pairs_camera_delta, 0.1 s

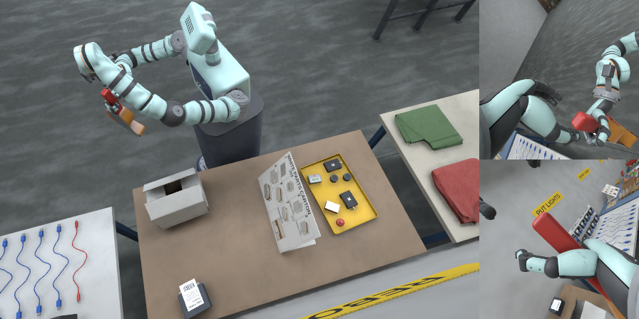R -470 -188 1092, 61 71 -34, -79 59 -17, 7, tips 70 13 84, 16 32 57, 4 32 56. L -506 -278 1002, 2 43 90, 85 47 -24, 56, tips 13 -5 104, 18 -74 105, 3 -74 105. Base. Camera 1480, -2 -43 -90

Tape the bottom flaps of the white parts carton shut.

R: position x=+1 y=-1 z=-1 rotation rx=+0.4 ry=-0.3 rz=+0.2 grip=+1 thumb thumb_x=+0 thumb_y=+1 thumb_z=+0 index index_x=+0 index_y=+2 index_z=-4 middle middle_x=+0 middle_y=+3 middle_z=-5 | L: position x=+1 y=-1 z=-1 rotation rx=+0.0 ry=+0.0 rz=+0.0 grip=+1 thumb thumb_x=+0 thumb_y=+0 thumb_z=+0 index index_x=+0 index_y=+0 index_z=+0 middle middle_x=+0 middle_y=+0 middle_z=+0 | base forward=+0 left=-1 turn_left=+0.8
